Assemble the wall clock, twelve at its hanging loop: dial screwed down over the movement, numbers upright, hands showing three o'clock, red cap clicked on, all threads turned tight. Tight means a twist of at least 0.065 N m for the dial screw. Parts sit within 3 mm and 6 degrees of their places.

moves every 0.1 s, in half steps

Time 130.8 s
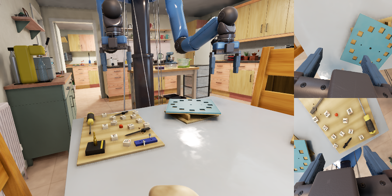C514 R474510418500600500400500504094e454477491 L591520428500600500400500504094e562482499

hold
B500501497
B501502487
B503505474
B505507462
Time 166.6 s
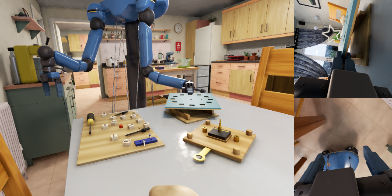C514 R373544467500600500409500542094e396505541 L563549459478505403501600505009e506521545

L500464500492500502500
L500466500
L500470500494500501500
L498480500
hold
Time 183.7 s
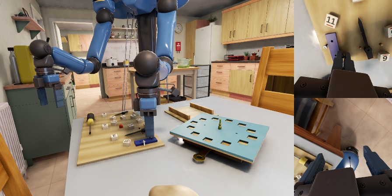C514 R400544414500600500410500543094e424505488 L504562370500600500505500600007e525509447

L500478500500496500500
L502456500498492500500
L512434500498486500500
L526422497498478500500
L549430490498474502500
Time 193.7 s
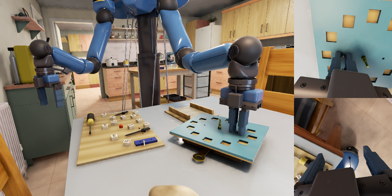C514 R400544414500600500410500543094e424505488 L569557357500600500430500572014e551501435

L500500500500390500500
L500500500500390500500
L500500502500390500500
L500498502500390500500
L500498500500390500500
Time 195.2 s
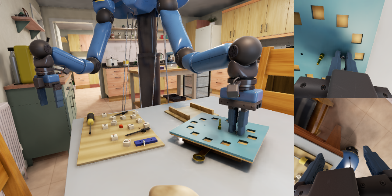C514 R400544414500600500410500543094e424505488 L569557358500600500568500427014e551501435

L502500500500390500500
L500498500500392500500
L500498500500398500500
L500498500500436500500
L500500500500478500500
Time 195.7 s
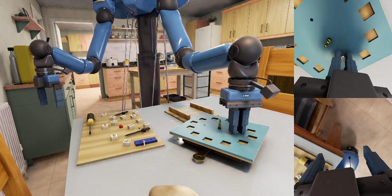C514 R400544414500600500410500543094e424505488 L569557358500600500600500498014e551501435

hold
L500500500500500500486
hold
hold
hold
hold
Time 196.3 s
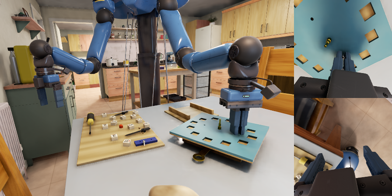C514 R400544414500600500410500543094e424505488 L569557357500600500600500499007e551501435

hold
L500498500500508500500
L500498500498546500500
L500498500498588500500
L500498502500606500500
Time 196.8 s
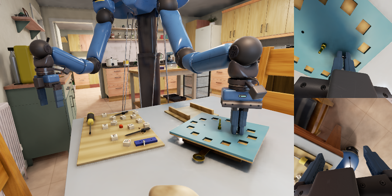C514 R400544414500600500410500543094e424505488 L569557357500600500590500456007e551501435

L500498502500608500500
L500498500500610500500
L500498500500610500500
L500498500500610500500
L500498500500610500500
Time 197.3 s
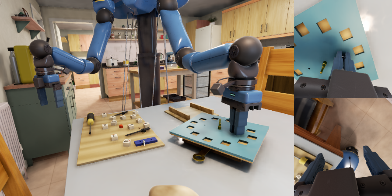C514 R400544414500600500410500543094e424505488 L569557357500600500508500400007e551501435

L500498500500610500500
L500498500500610500500
L500498500500610500500
L500498500500610500500
L500498500500610500500
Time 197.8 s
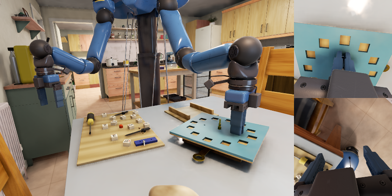C514 R400544414500600500410500543094e424505488 L569557358500600500418500443007e551501435

L500498500500610500500
L500498500500610500500
L500498500500610500500
L500498500500610500500
L500498500500610500500
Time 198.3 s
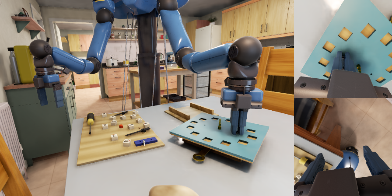C514 R400544414500600500410500543094e424505488 L569557358500600500405500532007e551501435

L500498500500610500500
L500498500500608500500
L500498500500610500500
L500498500500610500500
L500498500500610500500
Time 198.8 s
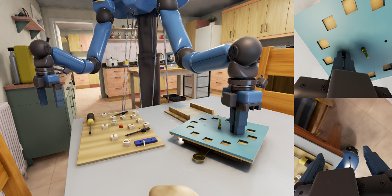C514 R400544414500600500410500543094e424505488 L569557357500600500490500599007e551501435

L500498500500610500500
L500498500500610500500
L500498500500610500500
L500500500500610500500
L500500500500602500500
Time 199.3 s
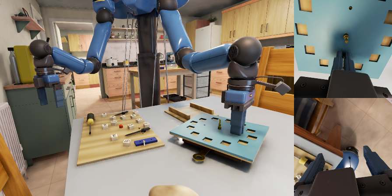C514 R400544414500600500410500543094e424505488 L569557357500600500580500560007e551501435

L500500500500564500500
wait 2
L500498500500500500500
hold
L500498500500500500510
L500498500500500500507
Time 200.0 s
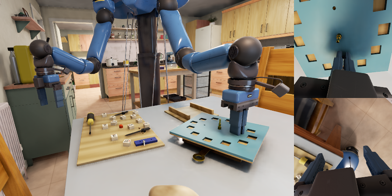C514 R400544414500600500410500543094e424505488 L569557357500600500590500544007e551501435

hold
hold
L500500502500492500500
L500500502500454500500
L500500502500412500500
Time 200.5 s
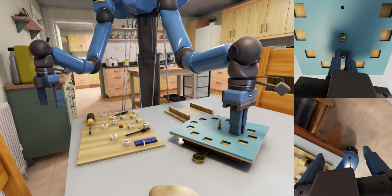C514 R400544414500600500410500543094e424505488 L569557357500600500577500564014e551501435

L500500500500394500500
L500500500500392500500
L500500500500390500500
L500498500500390500500
L500498500500390500500
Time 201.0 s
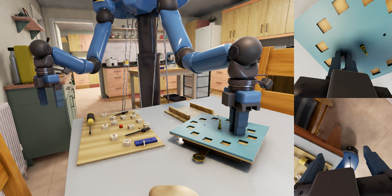C514 R400544414500600500410500543094e424505488 L569557357500600500485500599014e551501435

L500498500500390500500
L500500502500390500500
L500500502500390500500
L500500500500390500500
L500500500500390500500
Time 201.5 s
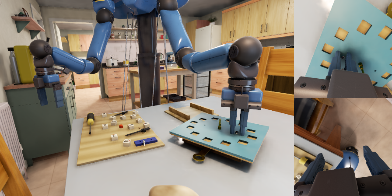C514 R400544414500600500410500543094e424505488 L569557357500600500407500537014e551501435

L498498500500390500500
L500498500500390500500
L500500500500390500500
L500500500500390500500
L500498500498392500500
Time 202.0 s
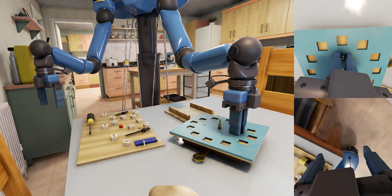C514 R400544414500600500410500543094e424505488 L569557357500600500421500439014e551501435

L500498500498390500500
L500500502500390500500
L500500502500390500500
L500500500500390500500
L500500500500390500500
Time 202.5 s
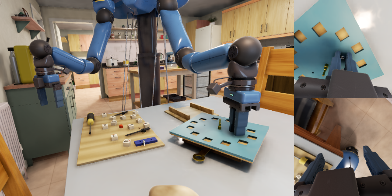C514 R400544414500600500410500543094e424505488 L569557357500600500502500400014e551501435

L500498500500390500500
L500498500500390500500
L500498500500390500500
L500500500498390500500
L500500500498392500500
